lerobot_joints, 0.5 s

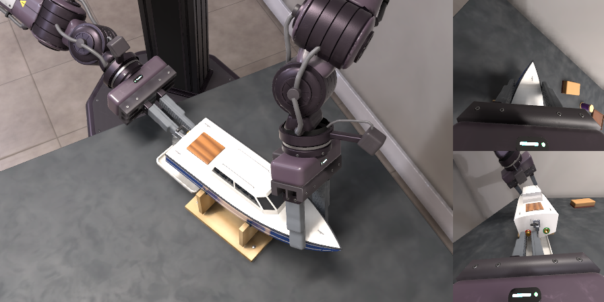R joints 47 11 -88 85 2 -11 -128, 466 265 69, 38 89 -26, 92 -40 -3, 11. L joints 66 74 -72 90 -56 -28 -12, 586 497 99, 50 27 -82, 85 -35 40, 56. Torso joints 720. Camera 915 474 781, -51 -16 -85, -31 95 1
{"right_j1.pos": 46.8, "right_j2.pos": 10.9, "right_j3.pos": -88.2, "right_j4.pos": 85.0, "right_j5.pos": 2.4, "right_j6.pos": -11.3, "right_j7.pos": -128.4, "right_grip.pos": 10, "left_j1.pos": 66.4, "left_j2.pos": 74.2, "left_j3.pos": -72.1, "left_j4.pos": 89.8, "left_j5.pos": -56.3, "left_j6.pos": -28.1, "left_j7.pos": -11.5, "left_grip.pos": 51, "t1.pos": 719.7}

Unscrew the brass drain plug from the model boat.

{"right_j1.pos": 38.6, "right_j2.pos": 9.8, "right_j3.pos": -78.5, "right_j4.pos": 85.1, "right_j5.pos": -3.0, "right_j6.pos": -11.7, "right_j7.pos": -106.7, "right_grip.pos": 11, "left_j1.pos": 66.3, "left_j2.pos": 74.3, "left_j3.pos": -72.1, "left_j4.pos": 89.8, "left_j5.pos": -56.1, "left_j6.pos": -28.0, "left_j7.pos": -11.6, "left_grip.pos": 45, "t1.pos": 719.6}
